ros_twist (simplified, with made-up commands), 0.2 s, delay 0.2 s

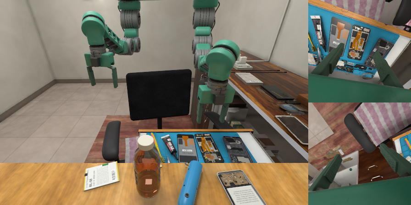R 530 -180 961, 0 0 -100, 0 100 0, 104. L 597 296 879, 0 0 -100, -27 96 0, 78. Base. Camera 1131 215 1243, -84 -22 -49, -25 97 -2

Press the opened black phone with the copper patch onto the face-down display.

right_twist: {linear: {x: 0.000, y: 0.000, z: 0.000}, angular: {x: 0.00, y: 0.00, z: 0.00}}
right_gripper: {position: 0.104}
left_twist: {linear: {x: 0.034, y: 0.011, z: -0.149}, angular: {x: 0.00, y: -0.01, z: 0.04}}
left_gripper: {position: 0.078}
cmd_vel: {linear: {x: 0.000, y: 0.000}, angular: {z: 0.00}}
